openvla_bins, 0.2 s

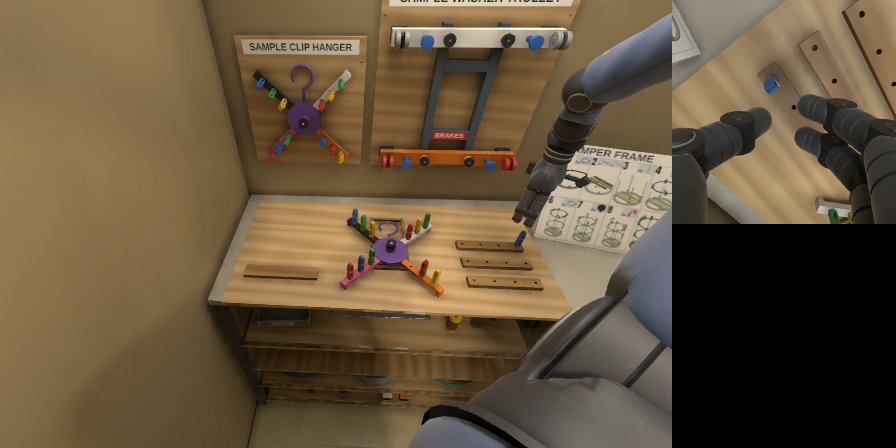R 534 -24 878, -1 76 65, -67 48 -57, 20, tips 0 -22 177, 15 21 178, -15 21 178. Base. Head -32 41. Camera 1544, -1 -74 -67

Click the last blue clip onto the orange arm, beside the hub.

137 134 139 130 123 123 34 128 128 128 128 128 128 128 128 128 128 128 128 128 128
